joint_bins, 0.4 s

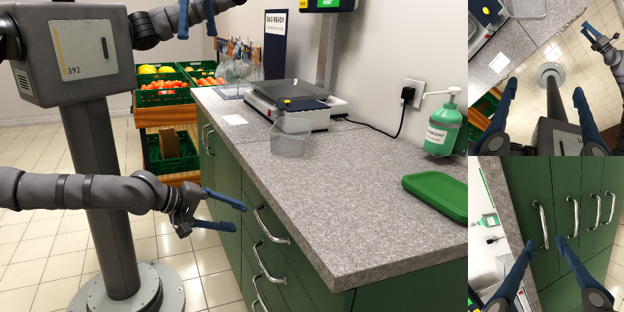R joints 45 27 -71 82 -116 24 -117, 627 43 71, 46 75 -48, -23 -41 -88, 46. L joints 119 50 -79 119 -109 139 -148, 360 208 492, 0 0 -100, 15 -99 0, 124. Camera 1037 -450 544, -58 70 -42, 77 64 -1

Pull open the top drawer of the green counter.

130 101 126 86 184 113 75 95 128 128 128 128 128 128 128 255
